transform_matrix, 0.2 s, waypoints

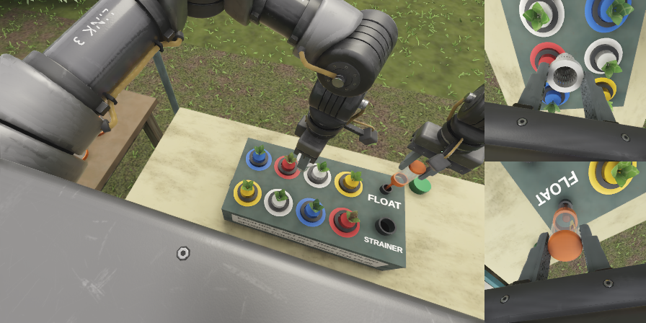R 477 -290 234, 0 0 -100, 31 95 0, 35. L 426 -42 240, 0 0 -100, -96 29 0, 39. Base. Camera 112 20 724, 46 15 -87, 31 -95 0
right matrix: -0.952 0.305 0.000 0.477 0.305 0.952 -0.003 -0.290 -0.001 -0.003 -1.000 0.234; gripper: 0.035
left matrix: -0.293 -0.956 0.000 0.426 -0.956 0.293 -0.004 -0.042 0.003 -0.001 -1.000 0.240; gripper: 0.039
base: 0.000 0.000 0.000

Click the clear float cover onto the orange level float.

right matrix: -0.952 0.306 0.002 0.477 0.306 0.952 -0.003 -0.290 -0.002 -0.002 -1.000 0.211; gripper: 0.031
left matrix: -0.293 -0.956 0.000 0.427 -0.956 0.293 -0.004 -0.043 0.004 -0.001 -1.000 0.240; gripper: 0.037
